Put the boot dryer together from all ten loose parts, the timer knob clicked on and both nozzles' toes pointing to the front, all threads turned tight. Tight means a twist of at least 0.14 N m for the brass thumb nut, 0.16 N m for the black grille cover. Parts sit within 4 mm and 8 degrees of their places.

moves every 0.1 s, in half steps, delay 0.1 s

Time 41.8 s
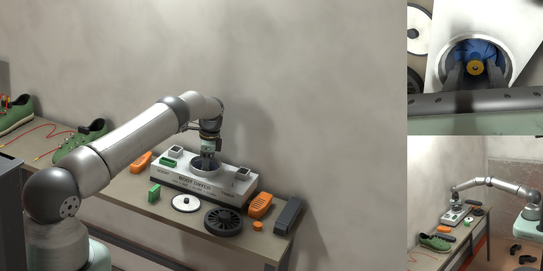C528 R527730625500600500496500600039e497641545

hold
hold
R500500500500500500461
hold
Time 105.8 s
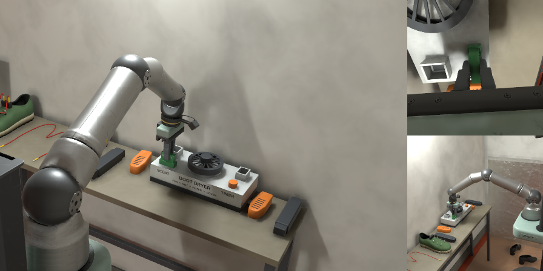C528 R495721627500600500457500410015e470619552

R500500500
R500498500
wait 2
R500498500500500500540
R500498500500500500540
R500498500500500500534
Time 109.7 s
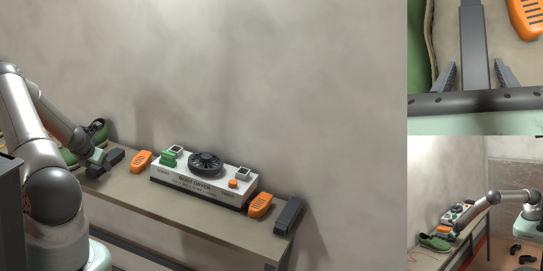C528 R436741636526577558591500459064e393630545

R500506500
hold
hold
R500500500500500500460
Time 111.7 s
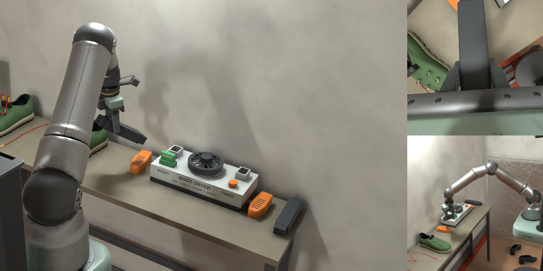C528 R449697629507600505550501413043e448599544

R552440498484542539500
R556446502488542541500
R564454510491542542500
R570460515495542544500
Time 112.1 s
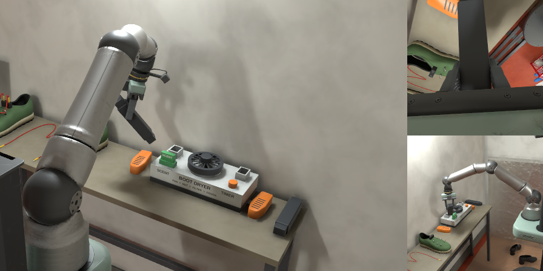C528 R461684629477597496519501402043e464602544

R574470522497542543500
R579480529503542541500
R585494536505542540500
R590506540508540539500
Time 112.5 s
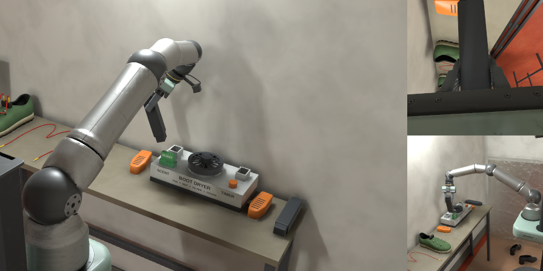C528 R478678634447585509486501401043e480612544

R583522544510536536500
R576532545511532529500
R554538535509524522500
R529540518506514511500
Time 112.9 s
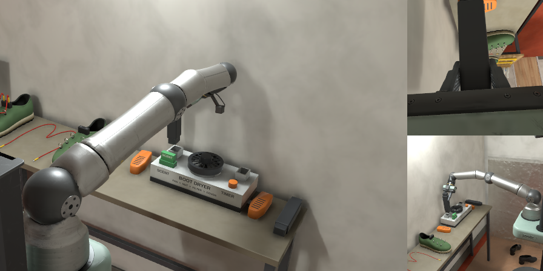C528 R496683644433568529461501408043e493634546

R512526508503506504500
R503512504
R500502500500500500500
hold
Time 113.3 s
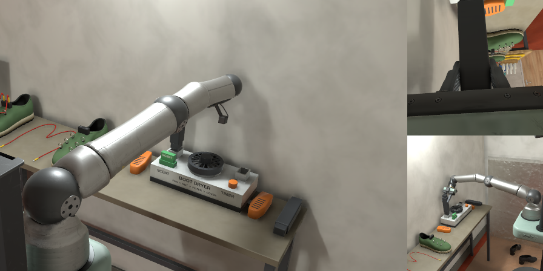C528 R498688645431565534457501410043e496642546

hold
R499502502
R499504502
R499508502
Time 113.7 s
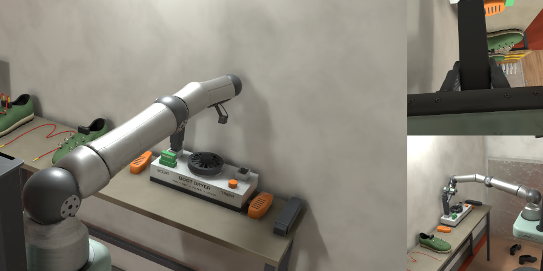C528 R498688645431565534457501410043e495642546

R500510500
R498512499
R500512500
R500510500
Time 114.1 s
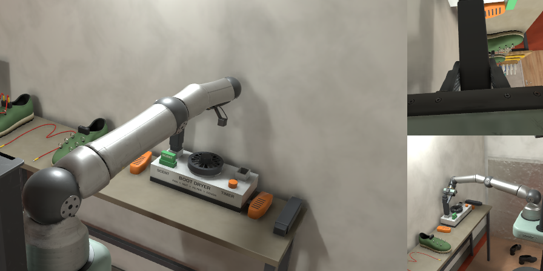C528 R498691645432565534457501410043e496643546

R500510500
R501508498
R500510500
R500512500
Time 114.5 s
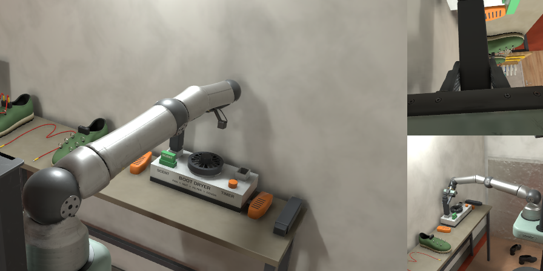C528 R498693645431565534457501410043e496644546

R500512500
R500510500
R500512500
R500512500
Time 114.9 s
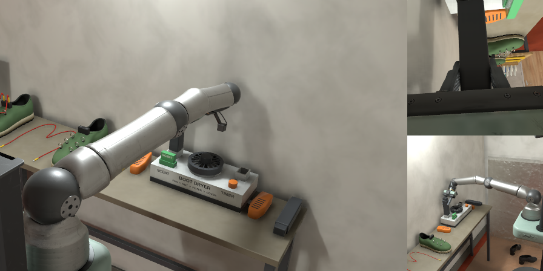C528 R498695645431565534457501410043e496645547

R500500500
hold
hold
hold
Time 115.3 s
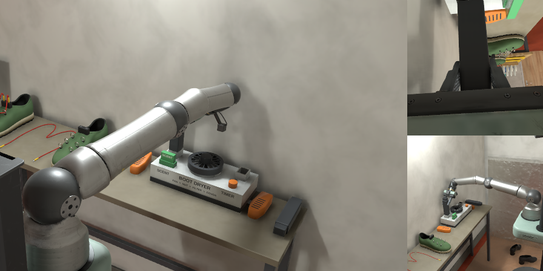C528 R498695645431565534457501410043e496646547

hold
hold
R500500500500500500521
hold
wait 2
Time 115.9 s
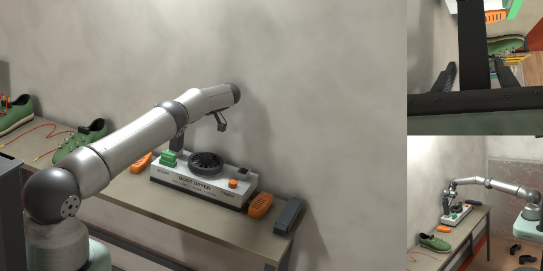C528 R498695645431565533457501410064e496646547

hold
R509486495
R526466488
R543448474
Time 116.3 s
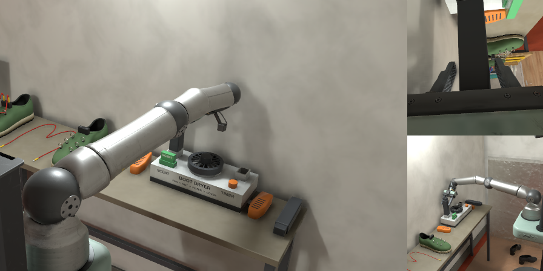C528 R499694645431565533457501410064e496645546

R555440462
R563458446
R564498430
R564524420
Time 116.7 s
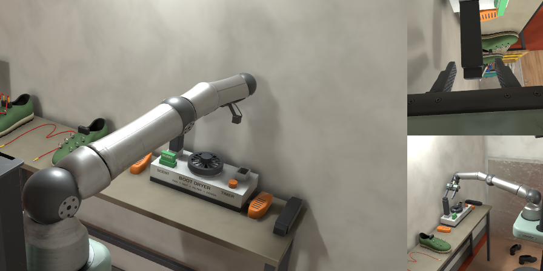C528 R510683637432565534457501410064e501639541

R565532418
R566538421496488489500
R568544421490472475500
R565544427486462465500
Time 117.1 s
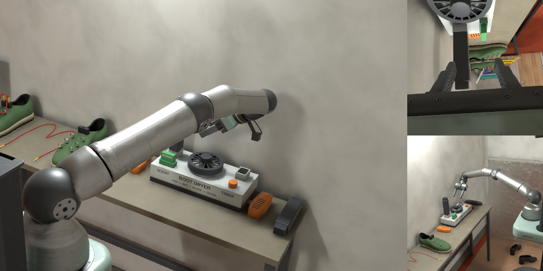C528 R525690619432567531460502408064e511632531

R565542433488458459500
R563540441492456456500
R562538448494456455500
R561536451498456453500
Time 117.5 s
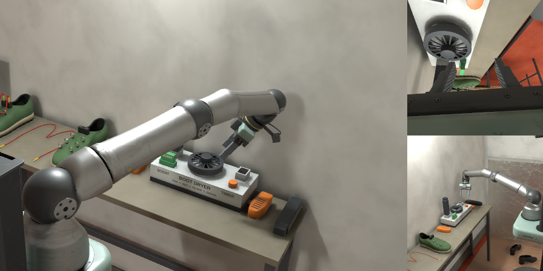C528 R540699604449586507490502401064e510637533

R561532456502456454500
R561530460505456456500
R561532465510456456500
R561530469516456457500
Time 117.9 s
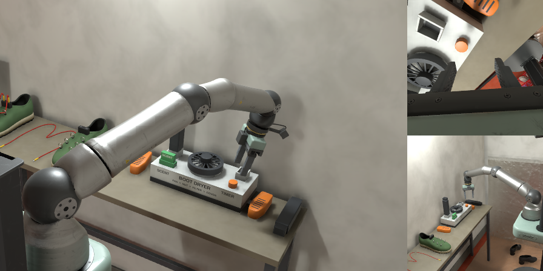C528 R554707594481598496524501403064e507624531

R562530472517456459500
R562530472521458461500
R562530476524458463500
R564530477528456464500
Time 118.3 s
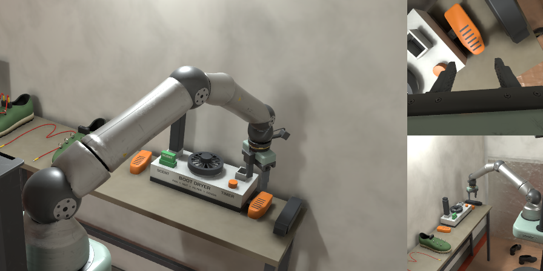C528 R567714587512599509555501417064e507612524

R567534481531456468500
R568536481533458471500
R570540482534460474500
R561538487532466480500
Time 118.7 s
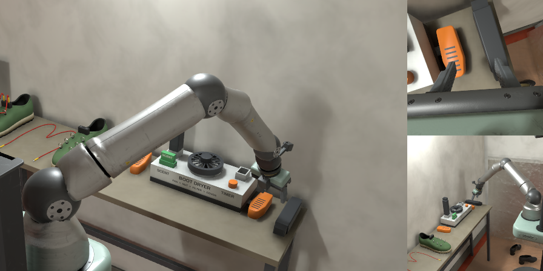C528 R582722582527589537580500440064e518613509

R546534491525476485500
R529522496515486492500
hold
hold
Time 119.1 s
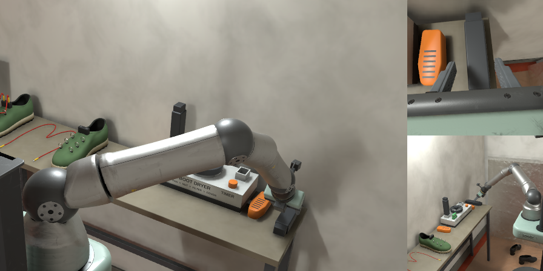C528 R592729580528577557590499457064e532628490

R502500501
hold
R500500500502500501500
hold
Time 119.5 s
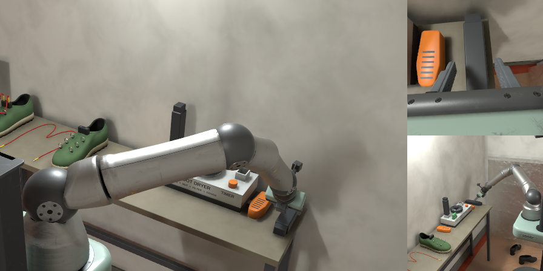C528 R592729580528577558590499457064e532629489

R501506498
R501524503
R501540503
R501544503
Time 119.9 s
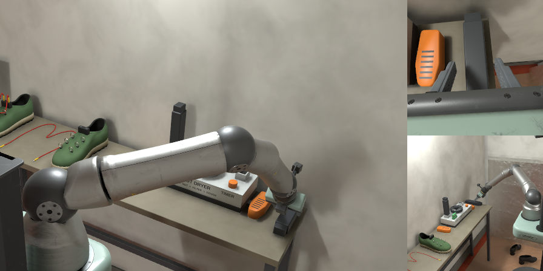C528 R592731580527576558590500457064e533632489

R502542501
R500540500
R498532499
R500516500
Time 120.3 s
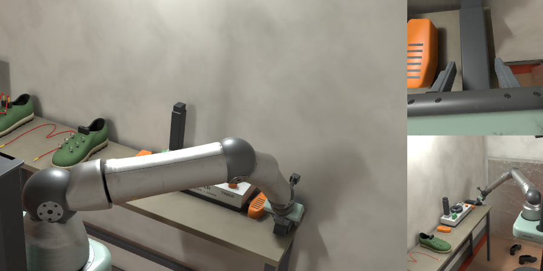C528 R592741581527577558591500457064e534639490

R502504501
hold
hold
R498500499500500500460
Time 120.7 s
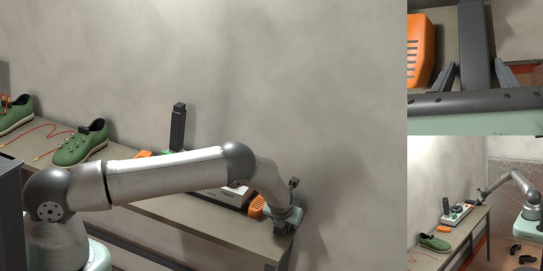C528 R593743581527576558590500457064e534641490

R498500499500500500460
R500500500500500500460
R502500501500500500490
R500494500499500502490
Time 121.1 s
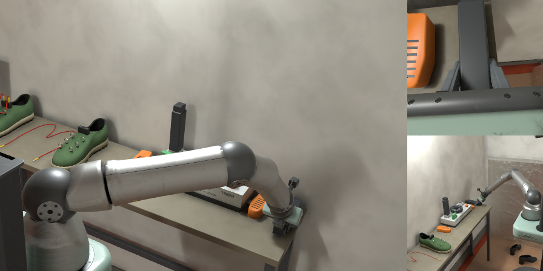C528 R592743581527576558590500457043e534641490

R498470499496496503490
R496442498489488504500
R493418497477476507500e490454498
R486406496466464511500e487458514
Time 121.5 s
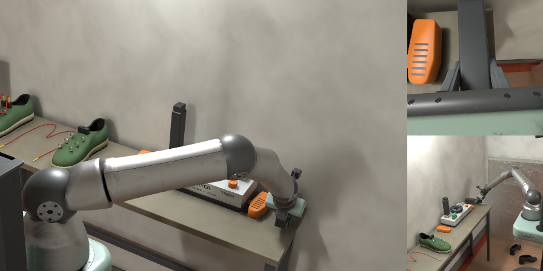C528 R592734580521581555593500464043e534636490

R481406493460460510500e483464532
R475412497456458508500e477474553
R473418496455456506500
R470422499455456501500
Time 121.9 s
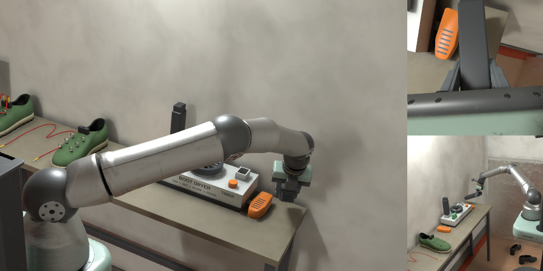C528 R587714579502595531600500494043e530628496

R468428503455456497500
R464434510455456492500
R461440517457456488500
R458444522458456487500
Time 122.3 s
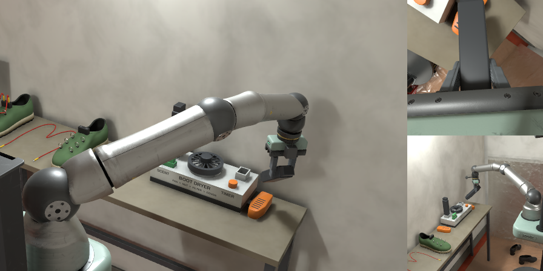C528 R580699580501600498596499528043e522625512

R459452531458456482500
R458460542459456479500
R458468551463456476500
R461476559466456473500
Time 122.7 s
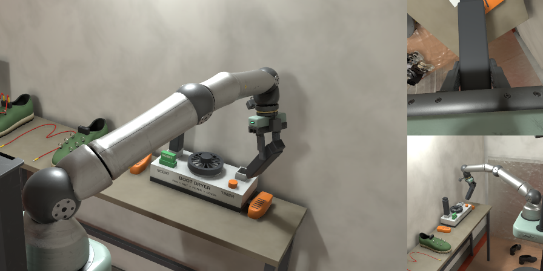C528 R571688588521594471581500558043e510625528

R465482570468458469500
R467488580471458467500
R472496588474458466500
R477504586480462468500
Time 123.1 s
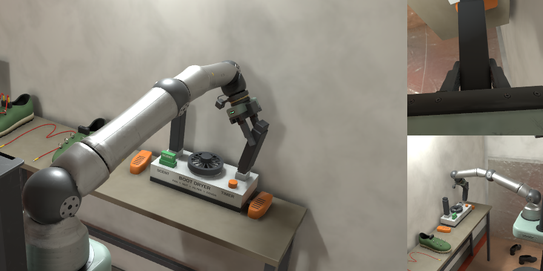C528 R563685604552577463558500582043e495629543

R485518566487474476500
R494524537493486486500
R499516515498494495500
hold
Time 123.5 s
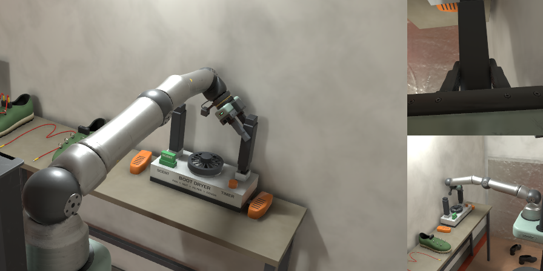C528 R560688616569564467543500590043e485641552

hold
hold
hold
hold
R502502501
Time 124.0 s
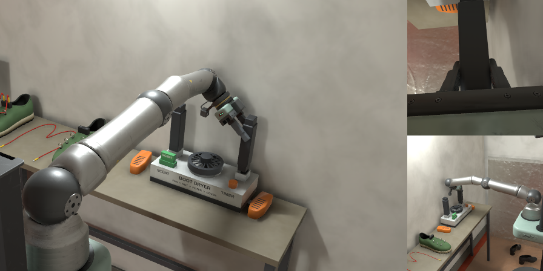C528 R560688616569564467543500590043e485642552

R502504501
R500508500499498502500
R501510498
R501512498
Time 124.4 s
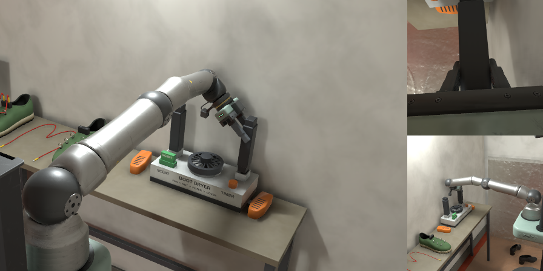C528 R560690616569565468542501591043e485642552

R500512500
R500510500
R500510500
R500512500
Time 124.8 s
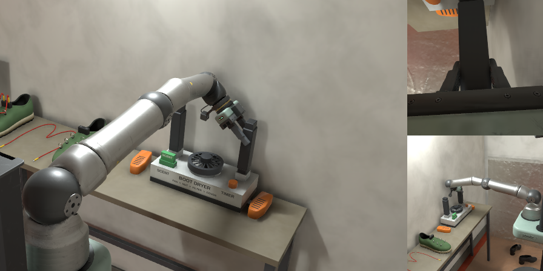C528 R560692616569565468542501591043e485643552

R499512502
R499510502
R500510500
R501510498
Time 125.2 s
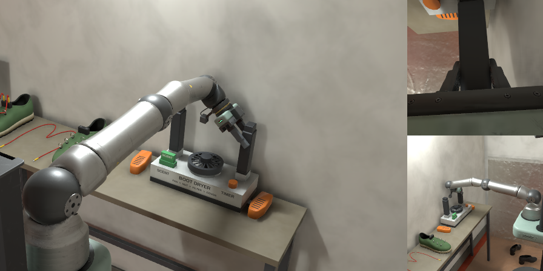C528 R560695616569565468542501591043e485645553

R500512500
R500512500
R500500500
hold
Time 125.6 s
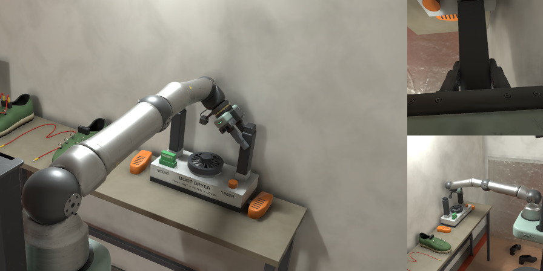C528 R560696616569565468542500591043e485646553

hold
hold
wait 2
R500500500500500500513
hold
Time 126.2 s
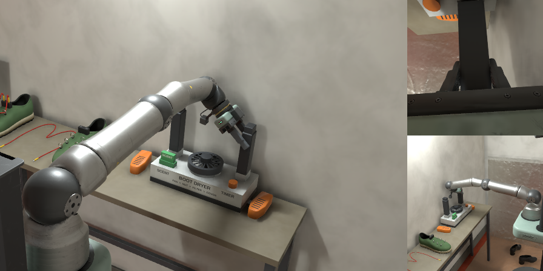C528 R560696616569565468542501591045e485645553

hold
R489484506
R473462514
R457440517500502500500
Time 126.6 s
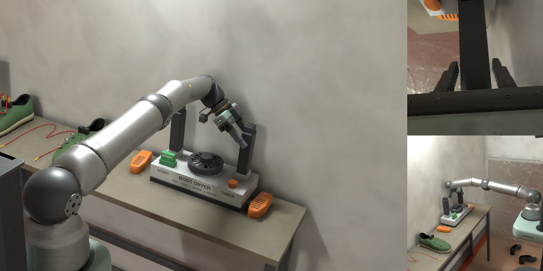C528 R559693617569565467542501591056e485644553

R448430513501506503500
R451432481507520512500
R461440442514536522500
R471450420519544526500
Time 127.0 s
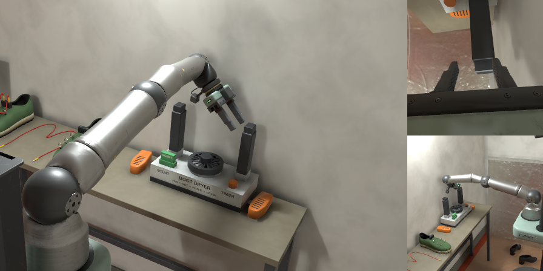C528 R548679616561570463552500586056e481637553

R476458420520548527500
R480464424523550526500
R488468428527550524500
R494470433530550521500
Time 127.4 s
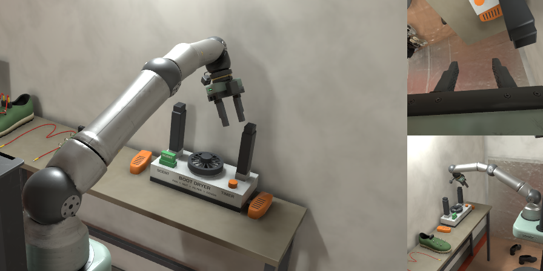C528 R543670599532586460578500562056e489616541

R501474436531550519500e543434414
R517484444533550515500
R534496452532548511500
R545516475533548509500
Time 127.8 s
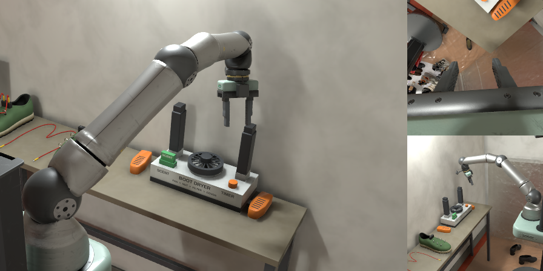C528 R546665586508596475596500528056e498601523

R553534501535548505500
R555548519534548503500
R553554527534548498500
R552560535534548494500
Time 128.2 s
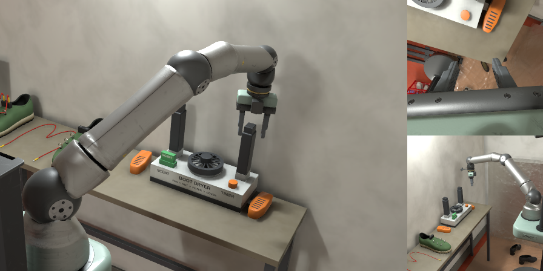C528 R557673587500600500600500491056e506600513

R551566542533548491500
R550574544529544489500
R548582543526538488500
R542588542518522491500
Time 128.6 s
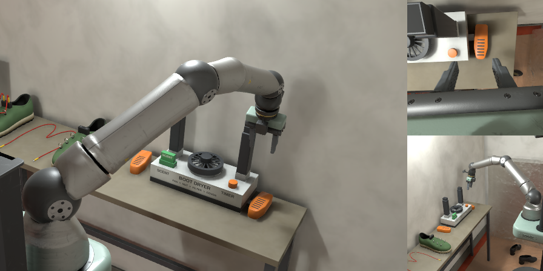C528 R568688595510597521591500457056e510605513

R536592537506508496500
R531596532
R522600528
R516598518
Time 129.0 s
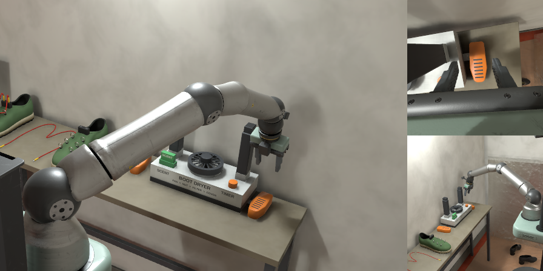C528 R576709603514596525587501451056e514620520

R509596513
R506578507
R503558504
R500530500e506522501
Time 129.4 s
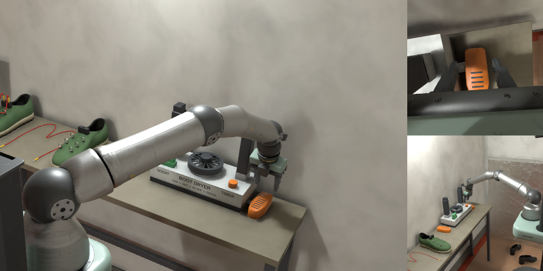C528 R578728606514596525587500451056e517637525

R500510500e504506491
Re502500496
hold
hold
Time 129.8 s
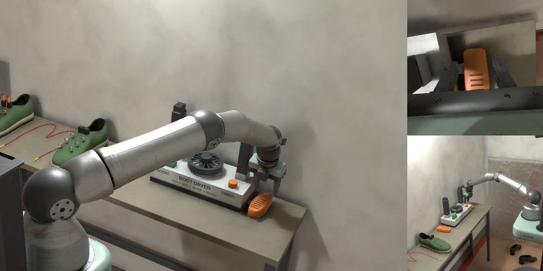C528 R578730606514596525587500451056e518640525

R500518500
R500536500
R500544500500498500500
R498542499
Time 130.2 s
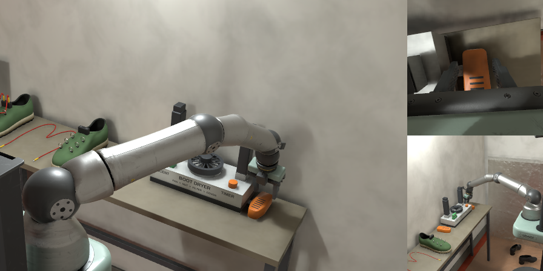C528 R578736606514596525587500451056e518643526

R500536500
R500530500
R500518500
hold
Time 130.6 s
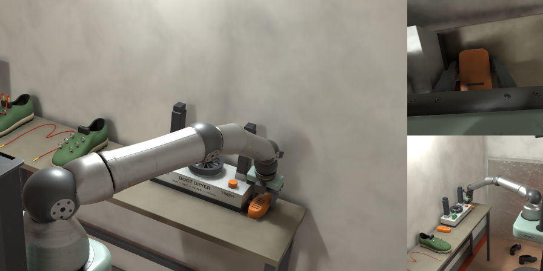C528 R578743606514596526588500452056e518649527

hold
hold
R500500500500500500460
R500500500500500500460
R500500500500500500460
